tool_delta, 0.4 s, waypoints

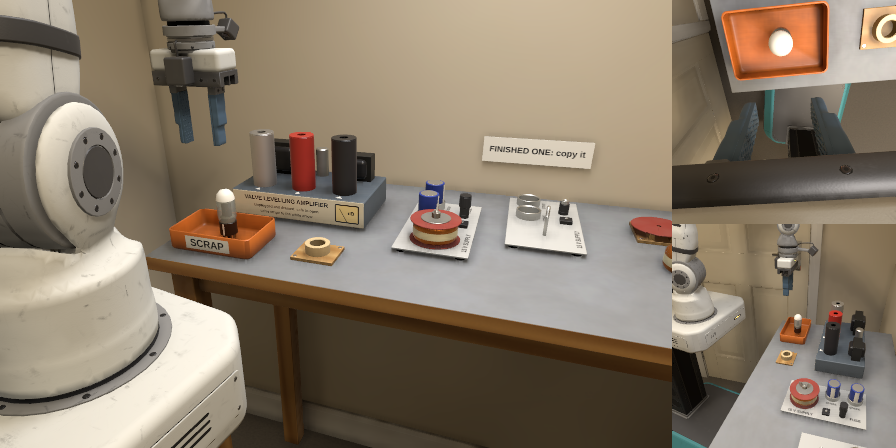R -200 166 715, 0 100 -1, 94 0 -34, 46. Camera 356, -1 40 92, 100 2 0

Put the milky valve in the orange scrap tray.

done
